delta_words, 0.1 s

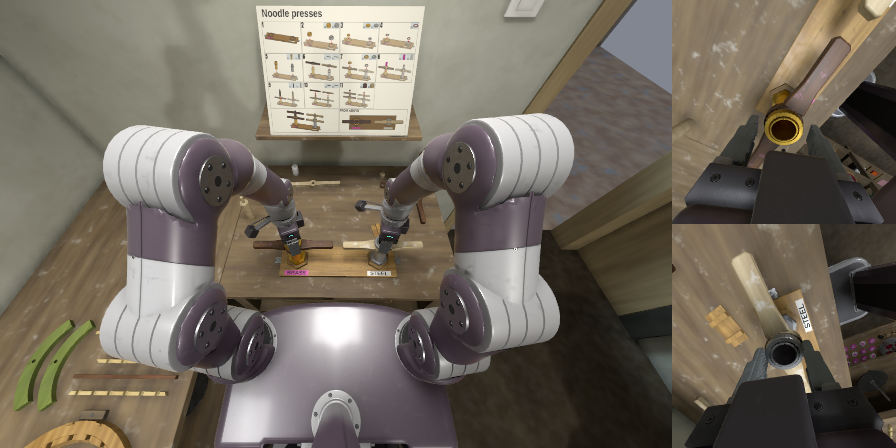R 147 613 337, 0 100 -1, -21 -1 -98, 51. L -134 613 338, 0 100 0, 38 0 -93, 70. Base. Head 0 57. Camera 759, 0 84 55, 100 0 0

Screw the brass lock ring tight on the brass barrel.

R away 1 cw 7 close 10 L away 1 ccw 29 B500500500 E499500
